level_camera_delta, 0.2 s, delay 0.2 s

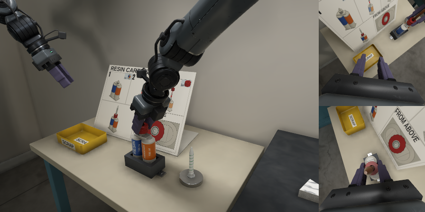R -63 289 588, -33 86 38, 76 0 65, 34. L -334 183 750, 50 87 6, 12 0 -99, 36. Base. Camera 1234, -1 36 93, 100 4 0

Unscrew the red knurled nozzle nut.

R499499501500403500466 L500500500
